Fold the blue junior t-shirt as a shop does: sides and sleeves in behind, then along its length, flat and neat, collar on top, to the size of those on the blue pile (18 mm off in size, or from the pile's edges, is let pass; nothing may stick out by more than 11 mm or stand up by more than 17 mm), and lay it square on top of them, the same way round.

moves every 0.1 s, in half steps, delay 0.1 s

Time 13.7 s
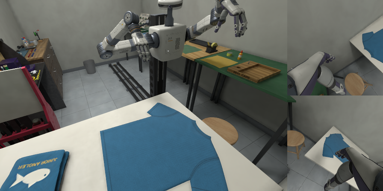C535 R493575453500600500546500411096t515488623i521606624m504606625r487607622l472604602e421578499 L596541429500600500454500589096t515512623i521394624m504394625r487393622l472396602e620533514

hold
B505500500
B516500500
B532500500
B547500500
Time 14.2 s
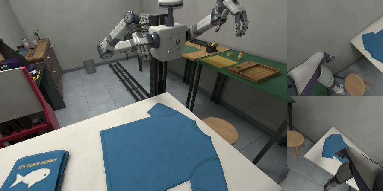C535 R494575450500600499546499411096t515488623i521606624m504606625r487607622l472604602e422578497 L597540427500600500454500589096t515512623i521394624m504394625r487393622l472396602e621533512

B556499500
B559499501
B555500501
B546500500
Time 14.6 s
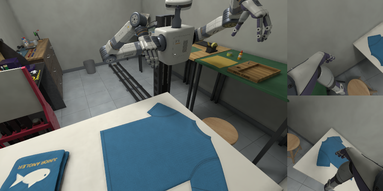C535 R505575428500600500546500411096t515488623i521606624m504606625r487607622l472604602e431578478 L608541405500600500454500589096t515512623i521394624m504394625r487393622l472396602e631533493

B533500500
B517500500
B504500496
B498500487
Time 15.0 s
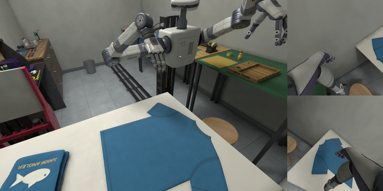C535 R511576417500600500546501411096t515488623i521606624m504606625r487607622l472604602e439578464 L614541393499600501454499589096t515512623i521394624m504394625r487393622l472396602e638533480

B498500475
B500500463
B501500452
B501500441
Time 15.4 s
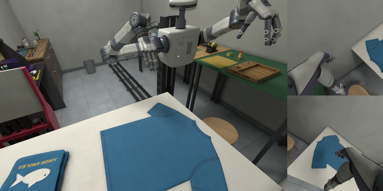C535 R500575423500600500539500408096t515488623i521606624m504606625r487607622l472604602e434578472 L601541391500600500461500592096t515512623i521394624m504394625r487393622l472396602e634533476

B500500433
B500500426
B500500422
B500500418
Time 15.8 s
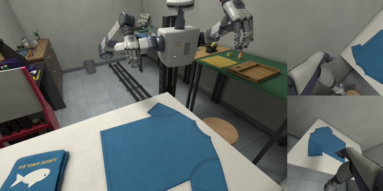C535 R478575436500600500520500402096t515488623i521606624m504606625r487607622l472604602e423578496 L571541386500600500480500598096t515512623i521394624m504394625r487393622l472396602e620533463

B500500417
B500500419
B500500422
B500500426
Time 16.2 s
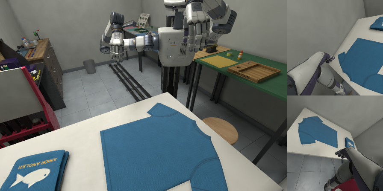C535 R456575458500600500497500400096t515488623i521606624m504606625r487607622l472604602e416578529 L534541387500600500503500600096t515512623i521394624m504394625r487393622l472396602e600533450

B500500432
B500500441
B500500450
B500500461
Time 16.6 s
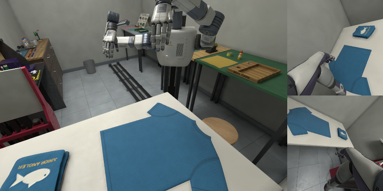C535 R442575478500600500478500402096t515488623i521606624m504606625r487607622l472604602e417578557 L506541394500600500522500598096t515512623i521394624m504394625r487393622l472396602e581533444

B500500473
B500500485
hold
hold
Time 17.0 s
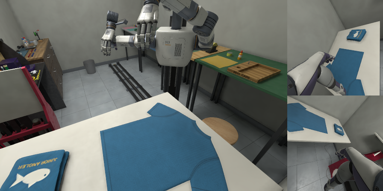C535 R438575486500600500471500404096t515488623i521606624m504606625r487607622l472604602e419578569 L496541398500600500529500596096t515512623i521394624m504394625r487393622l472396602e573533442

hold
hold
hold
hold
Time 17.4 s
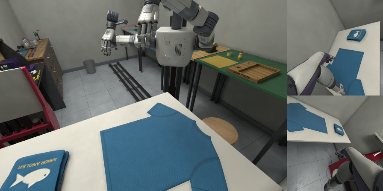C535 R438575486500600500471500404096t515488623i521606624m504606625r487607622l472604602e419578569 L496541397500600500529500596096t515512623i521394624m504394625r487393622l472396602e573533442

hold
Re499508494
hold
Re497512486 Le497502502
hold
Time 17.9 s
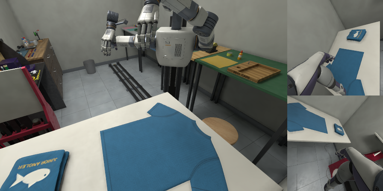C535 R438575486500600500471500404096t515488623i521606624m504606625r487607622l472604602e418579569 L496541397500600500529500596096t515512623i521394624m504394625r487393622l472396602e572534442

Re498512488
hold
Re497514486
hold
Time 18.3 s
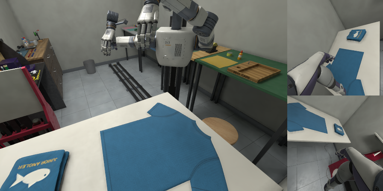C535 R438575486500600500471500404096t515488623i521606624m504606625r487607622l472604602e418580566 L496541398500600500529500596096t515512623i521394624m504394625r487393622l472396602e573533442

Re496516484
hold
Re496514481
hold
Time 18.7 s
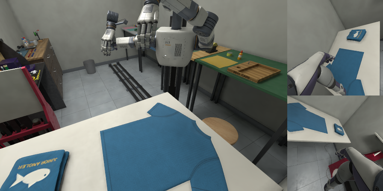C535 R438575486500600500471500404096t515488623i521606624m504606625r487607622l472604602e417583564 L496541398500600500529500596096t515512623i521394624m504394625r487393622l472396602e573533442

Re496516477
Re496518477
Re496522472
Re497518474
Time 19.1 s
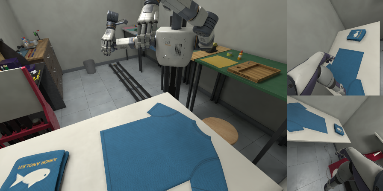C535 R438575486500600500471500404096t515488623i521606624m504606625r487607622l472604602e417585560 L496541398500600500529500596096t515512623i521394624m504394625r487393622l472396602e573533442

Re498518471
Re498522467
R501502497t500505501i500495501m500494500r500494500l500496502e498524464 L500502500t500495501i500505501m500506500r500506500l500504502
R503510489t500512501i500488501m500488500r500488500l500491505e499518478 L503508501500506500500t500489501i500512501m500512500r500512500l500509505
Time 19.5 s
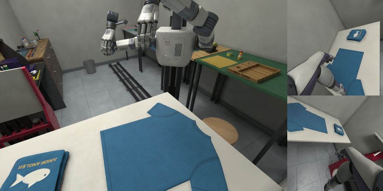C535 R438575486500600500471500404096t515488623i521606624m504606625r487607622l472604602e416589555 L496541398500600500529500596096t515512623i521394624m504394625r487393622l472396602e573533442

R505520481i500486501m500488500r500488500l500492504e501512493 L505518504500512500500t500488501i500514501m500512500r500512500l500508504e526506485
R509528475500498500500t500513500i500488500m500488500r500488500l500494503 L507524505500518500500t500487500i500512500m500512500r500512500l500506503e537508480
R509530470t500512500i500489500m500488500r500488500l501492503 L508528507500520500500t500488500i500511500m500512500r500512500l501508503e540510478
R509532467500498500500t500513500i500489500m500488500r500488500l501492503 L509532509500522500500t500488500i500511500m500512500r500512500l501508503e540518473
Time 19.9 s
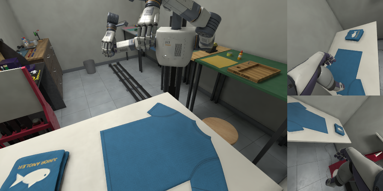C535 R439579483500600500472500404073t515503624i521590626m504591625r488591622l472595607e416592552 L497544398500600500536500593072t515497624i521410626m504409625r488408622l472405607e578535438

R507536464t500513500i500489500m500488500r500488500l501490502 L508534510500524500500t500487500i500511500m500512500r500512500l501510502e538524474
R509538458500498500500t500512500i500489500m500488500r500488500l500487500 L509536509500526500500t500488500i500511500m500512500r500512500l500513500e538528474
R510538456t500510500i500493500m500489500r500490500 L509536509500526500500t500490500i500507500m500511500r500511500
R509538451t500502500i500494500m500495500r500495500l499491499 L512538509502528499500t500498500i500505500m500505500r500505500l499509499
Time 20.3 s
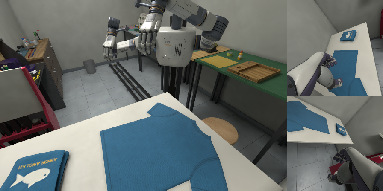C535 R440585477500600500473500404047t515516624i521577626m504578625r488578622l473583610e416593552 L498549400500600500549500587047t515484624i521423626m504422625r488422622l473417610e584538435

R510538449500498500500t500502500i500496500m500497500r500497500l500495500 L510542510503528501500t500498500i500504500m500503500r500503500l500505500
R509540447t500502500 L512544509501530502500t500501500i500501500
R510538444498496501500t501516497i500492498m500495499 L510546510500532500500t500489498i500506499m500504499
R510538440t500504499i500497499m500498499 L513546511500534500500t500497500i500501500m500501500
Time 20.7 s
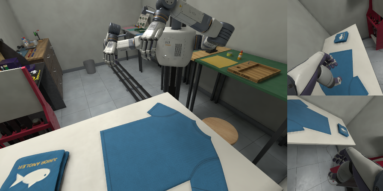C535 R442592467500600501474501403036t515521624i521571626m504572625r488572622l472574609e415588552 L500557402500600500563500577037t515480624i521428626m504428625r488428622l473426609e590545430

R510538435t500499500i500501500m500501500 L511548512500534500500t501489498i500506499m500503499
R508538432499498498500m500502500 L512550509500534500500t500503500i500498500m500499500
R508536432m500501501 L512550509500534500500t500503500
R507536430500498500500 L512550509502534499500
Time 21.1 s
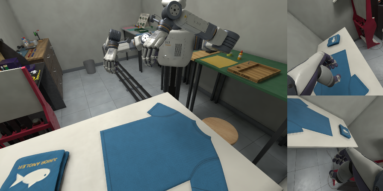C535 R444599456500600500475500403031t515524624i521570625m504571625r488572622l473574609e416594542 L503566404500600500579500561025t516472623i521432625m504431625r488428622l473426609e597553426

R506534428 L511552512502536499500t500503501
R505532426500496500500 L511552512500536500500
R502530426498496501500 L512554509501536502500
R503528423 L512554509501536502500
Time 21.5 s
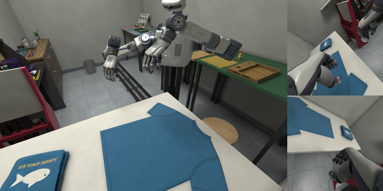C535 R445606442500600501477501403033t515523624i521570625m504571626r488572622l473574609e419601528 L505576406500600500591500541033t515478624i521429625m504430625r488428622l473426609e601562424

R502526421498498501500 L513554511500538500500
R501524419 L512554509500538500500
R499522420500498500500 L512554509500538500500
R499522420500498500500 L510556510502536499500
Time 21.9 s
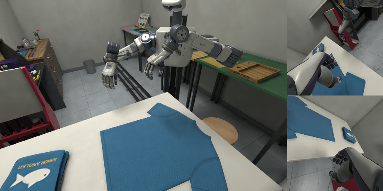C535 R445611427500600500479500402033t515523624i521570625m504571626r488572622l473574609e423605517 L507586408500600500598500519033t515478624i521429625m504429625r488428622l473426609e605571423

R499520420498496501500 L509554509500536500500
R500520422 L509554509500536500500
R497518421498498501500 L509552509500536500500
R497518424500498500500 L511552508500536500500
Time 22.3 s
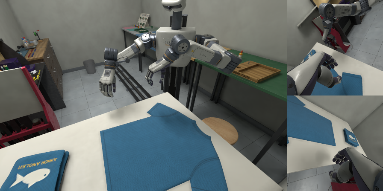C535 R445615412500600500481500402033t515523624i521570625m504571626r488572622l473574609e428607505 L509596409500600500600500494033t515478624i521429625m504429625r488428622l473426609e606579423

R496518422 L511552508500536500500
R495518425498498501500 L508552507500534500500
R496516427498498501500 L508550507500534500500
R495516429498496501500 L508548507502532499500
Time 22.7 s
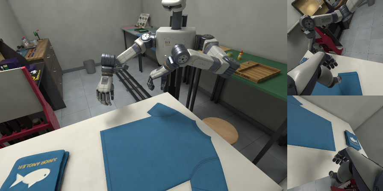C535 R444618398500600501482501402033t515523624i521570625m504571626r488572622l473574609e434606494 L511606411500600500596500472033t515478624i521429625m504429625r488428622l473426609e606585424

R496516431 L508546507500532500500
R495518434 L507546505500530500500
R494520437500498500500 L506546506500530500500
R494518439 L506544506500528500500
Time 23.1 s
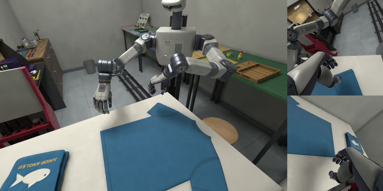C535 R443621385500600500484500401033t515523624i521570625m504571626r488572622l473574609e441603485 L512615412500600500588500452033t515478624i521429625m504429625r488428622l473426609e605591425

R495520441498498501500 L505540504500524500500
R495520446 L506538503499514498500e499510503
R495520450498498501500 L506536503
R495520455 L505534504500502500500
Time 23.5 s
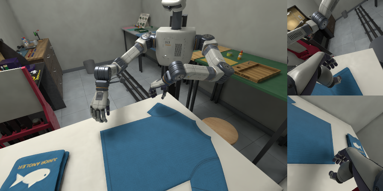C535 R442625374500600500485500401033t515523624i521570625m504571626r488572622l473574609e448599477 L513623413500600500579500439033t515478624i521429625m504429625r488428622l473426609e603594425

R497522458 L504532503
R497522463 L503530501
R496520468 L503526501
R497512479498498501500 L503516501
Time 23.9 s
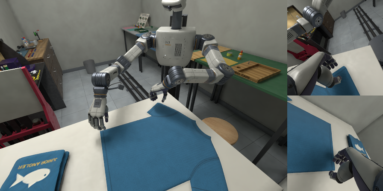C535 R441629366500600500486500401033t515523624i521570625m504571626r488572622l473574609e456593470 L514629413500600500579500438033t515478624i521429625m504429625r488428622l473426609e604597426

L501506502
hold
R498500501
hold
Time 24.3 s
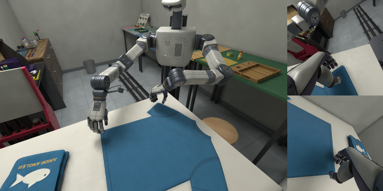C535 R441631363500600500487500401033t515523624i521570625m504571626r488572622l473574609e459590467 L514631414500600500579500439033t515478624i521429625m504429625r488428622l473426609e605598427

R500502500 L502502499
R500506500 L502504499
R500510500 L502510499
R500516500 L500514500
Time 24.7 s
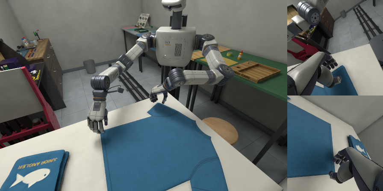C535 R441631363500600499487499401033t515523624i521570625m504571626r488572622l473574609e459591467 L515631414500600500579500439033t515478624i521429625m504429625r488428622l473426609e605598427

R500520500 L502520499
R501526502 L502524499
R500524500 L502526499
R500522500 L502524499
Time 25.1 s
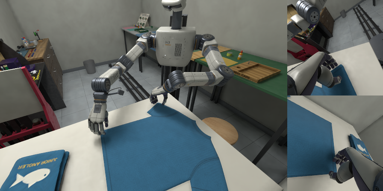C535 R441635363500600500487500401033t515523624i521570625m504571626r488572622l473574609e459592467 L515634413500600500579500439033t515478624i521429625m504429625r488428622l473426609e605600427

R502518499 L501518497
R503516501 L501514497
R500510500
L500506500
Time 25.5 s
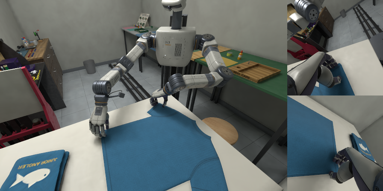C535 R441638363500600499487499401032t515523624i521570625m504571625r488572622l473574609e460594467 L515638413500600500579500439033t515478624i521429625m504429625r488428622l473426609e605602428

Lm500499501
Ri500501500m500501500 Lt500499500
hold
R500506500i500500501m500499500r500499500l500499500 Lt500498500i500500501m500500501r500501500l500501500
Rt500507499i500497500m500498500r500494500l500494500 Lt500492499i500503500m500502500r500506500l500506500
Rt502520495i500490498m500495499 Lt501479495i500509498m500505499
Rt503531489i500483495m500491497r500495500l500495500 Lt503469489i500516495m500509497r500506500l500505500
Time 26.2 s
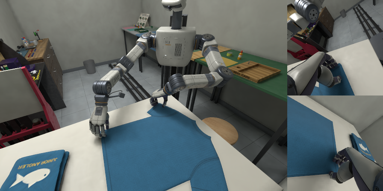C535 R441638363500600499487499401028t515526624i521569626m504570625r488569622l473570609e460594467 L515638413499600500579500439028t515474624i521430625m504431625r488431622l473430609e605602428

Rt502524492i500486496m500492498r500496500l500497500 Lt502480493i500511497m500507498r500504500l500504500
Ri499491497m500494499r500496500l500496500 Lt501491497i500506499m500505499r500504500l500504500
Rt500500501i499496499r500496500l500496500 Lt500502502i500502501m500501501r500503500l500504500
Rt500499502i500496500m500498501r500496500l500496500 Lt500499501i499504500m500502501r500503500l500503500
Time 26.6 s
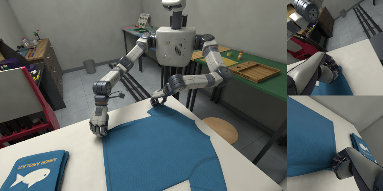C535 R441639363500600499487499401000t517548617i521559623m504561623r488564622l472566609e460594467 L515639413500600500579500439000t517454618i521440623m504438623r488437622l472434609e605602428

Rt500496503i500497500m500499501r500496500l500496500 L500502500t500501502i500503500r500503500l500503500
Rt500501500i500495499m500498500 Lt500498500i500504499m500503500r500504500l500503500
Rt500500501i500497499m500498500r500496500l500496500 Lt500500501i500503499r500504500l500503500
Rt501504499i500496499m500497500 Lt500494498i500506499m500504500l500503500
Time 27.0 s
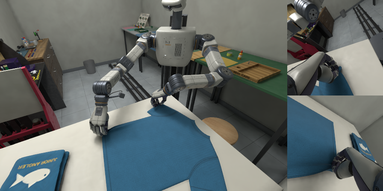C535 R441638363500600499487499401000t516545620i521557623m504559624r488559622l472561609e460594467 L515638413500600500579500439000t516455620i521442624m504440624r488440622l472438609e605602428

Rt501505499i500496499 Lt500495498i500505499r500502500
Rt502516492i499490496m500495498l500498500 Lt502484492i499511496m500506498r500502500l500502500
Rt503519490i499487495m500494498r500498500 Lt503481490i499513495m500507497r500502500l500502500
Rt505525485i499482493m500492497l500498500 Lt504476485i499517492m500508496r500502500l500502500
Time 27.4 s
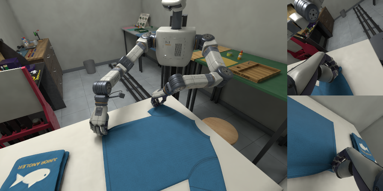C535 R441639363500600499487499401000t516547620i521556623m504556623r488556622l472558609e460594467 L515638413500600500579500439000t516452619i521444624m504444624r488444622l472441609e605602428

Rt506525484i499481491m501493497 Lt505477486i499518492m501507497l500502500
Rt506525484i499480491m501492497r500498500l500498500 Lt505476485i499519491m501508497r500502500
Ri498479490m501492497r500498500l500498500 Li498520491l500502500
Rt505520487i495484493r500498500l500498500 Lt506476484
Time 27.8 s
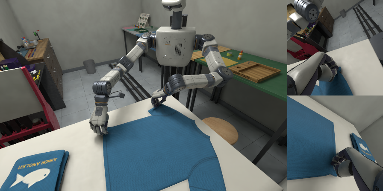C535 R441639363500600499487499401000t516556616i525552623m504553622r488554622l472556609e460594467 L515638413500600500579500439000t514448618i519443624m504446623r488446622l472444609e605602428

Rt500485510i498504504m500500503r500494500l500495500 L500502500i502522490m501508496r500501500
Rt501485509i499503503l500495500 Lt505476484m500509496r500502500l500501500
Rt501487508i499500502m500498502l501495500 Li496518491
Rt501490506i499495500m500495500 Lt506476484
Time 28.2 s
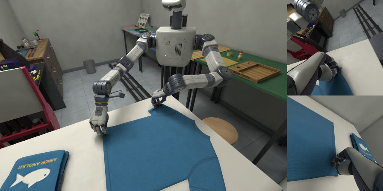C535 R441638363500600499487499401000t514557619i522553625m504553625r487549622l472551609e460594467 L515638413500600500579500439000t515447618i522446624m504446623r488447622l472445609e605602428

Rm500494500r500499500 Lt506475484i498519491l501501500
Ri499494498 Lm502509496
Rt503503498i498488496m501494497 Li497519491
R498508501t505522488i496477490m502488494 Li498520490m502510496r500501500l500501500
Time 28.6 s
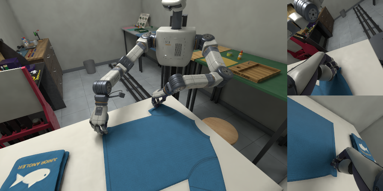C535 R441638363500600499487499401000t514555621i523553627m503550627r488547622l473549609e460594467 L515638413500600500579500439000t514446618i522446624m503447623r488449622l473446609e605602428

Rt507534477i495471485m503484491 L499502498
R499502498500500500500t507533478 Lt506475483
R499500498 Ll500501500
hold
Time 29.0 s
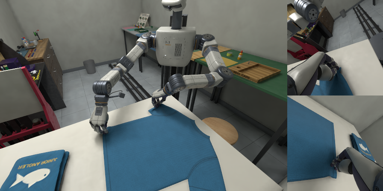C535 R441638363500600499487499401000t513559620i522549625m503547625r488547622l473549609e460594467 L515638413500600500579500439000t515446618i522446624m504447624r488449622l472447609e605602428

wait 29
R500496500
R500492500t508528481m503488493
R500488500t506513491i497486493m501496496r499507501l498507501
R501490502t503483503i500507500m500514500r499517501l497519502
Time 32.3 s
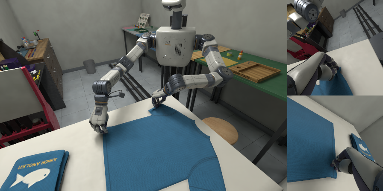C535 R441637363500600499487499401000t513560619i522549625m503547625r488547622l473549609e460593467 L515638413500600500579500439000t515446618i522446624m504447624r488450622l472448609e605602428

R501492502t502463506i500525502m500526501r499526500l499524501
Rt502464506i499524501m500523502r500522499l501522499
R502500499500498500500t502466507m500516501r501513499l502513498
R504502500500496500500t501480501i498511499m502510500r501506499l502507499
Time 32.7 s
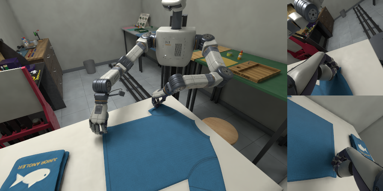C535 R442636363500600499487499401014t514537623i523565626m502567625r486570622l471572611e459593468 L515638413500600500579500439000t515446618i522446624m504447624r488450622l472448609e605602428

R505502502500494500500
R504502503
R504500503497496499500r500501500
R505500502497494499500
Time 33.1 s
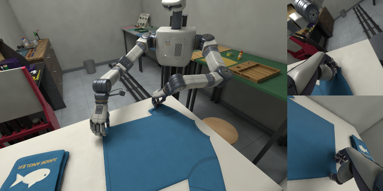C535 R442636363500600499490499401043t515518624i521576625m504576625r487576621l473579610e459594468 L515638413500600500579500439000t515446618i522446624m504447624r488450622l472448609e605602428

R505500502497494499500
R507500501498494501500
R505502502500496500500
R504502503500496500500
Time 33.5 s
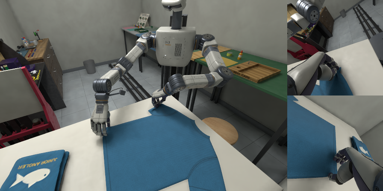C535 R443636363500600497493497400044t515518624i521576625m504576625r487577621l473579610e458596469 L515638413500600500579500439000t515446618i522446624m504447624r488450622l472448609e605602428

R503502501
hold
R500504500
R500506500
